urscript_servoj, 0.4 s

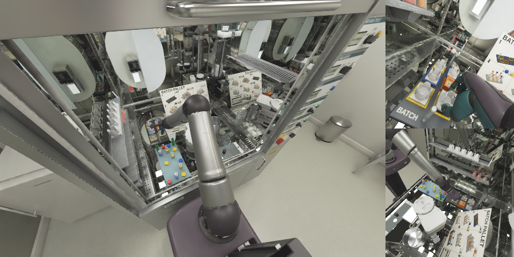R joints 10 57 17 81 55 -2 -59, 728 57 64, 12 18 -98, 99 -2 12, 20, tips 15 23 124, 15 72 125, 7 45 63, -10 43 56, -22 42 51. Torso joints 748. Base. Camera 17 120 785, 63 -29 -72, -42 -91 0
servoj([0.1782, 1.0029, 0.2930, 1.4157, 0.9684, -0.0361, -1.0266])
rq_move(201)
set_thumb([0.015, 0.023, 0.124])
set_index([0.015, 0.072, 0.125])
set_middle([0.007, 0.045, 0.063])
set_ring([-0.010, 0.043, 0.056])
set_little([-0.022, 0.042, 0.051])
set_torso([0.748])
set_base([0.000, 0.000, 0.0000])

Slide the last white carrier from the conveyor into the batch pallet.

servoj([-0.0389, 0.9767, 0.0289, 1.4087, 1.0458, -0.0027, -0.9763])
rq_move(241)
set_thumb([0.016, 0.032, 0.122])
set_index([0.016, 0.062, 0.123])
